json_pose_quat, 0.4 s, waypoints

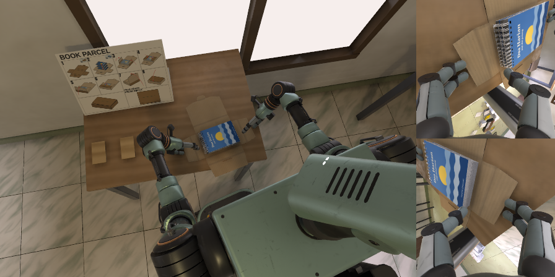R 427 -179 37, -13 55 -82, 31 -77 -56, 64, tips 0 -41 146, 12 41 146, -12 39 146. L 439 111 37, -18 -54 -82, -37 -74 57, 65, tips 0 42 145, 12 -42 146, -12 -40 146. Base. Camera 116 178 1151, 29 -14 -95, -40 -92 2
{"right": {"position": [0.427, -0.179, 0.037], "rotation": [0.296, -0.940, -0.168, 0.018], "gripper": 0.064, "thumb": [0.000, -0.041, 0.146], "index": [0.012, 0.041, 0.146], "middle": [-0.012, 0.039, 0.146]}, "left": {"position": [0.439, 0.111, 0.037], "rotation": [0.297, 0.932, -0.205, -0.029], "gripper": 0.065, "thumb": [0.000, 0.042, 0.145], "index": [0.012, -0.042, 0.146], "middle": [-0.012, -0.040, 0.146]}, "base": [0.000, 0.000, 0.000]}

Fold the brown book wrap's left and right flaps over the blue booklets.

{"right": {"position": [0.420, -0.177, 0.042], "rotation": [0.319, -0.919, -0.194, -0.125], "gripper": 0.065, "index": [0.012, 0.039, 0.147], "middle": [-0.012, 0.040, 0.147]}, "left": {"position": [0.431, 0.110, 0.044], "rotation": [0.324, 0.911, -0.229, 0.114], "index": [0.012, -0.039, 0.146], "middle": [-0.012, -0.041, 0.146]}}
